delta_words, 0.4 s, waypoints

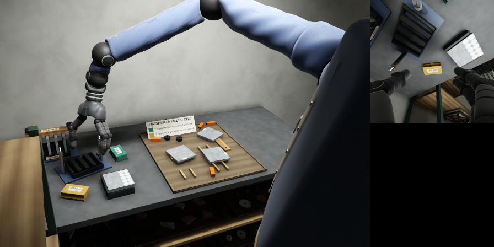R -336 645 1008, -13 93 -34, 94 1 -34, 102, tips 0 -63 176, 15 61 178, -15 61 178. Camera 1654, 3 46 89, 100 -5 0

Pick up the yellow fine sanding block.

R left 28 down 97 near 70 tipnear 1 ccw 12 open 1t500499500i500501500m500501500
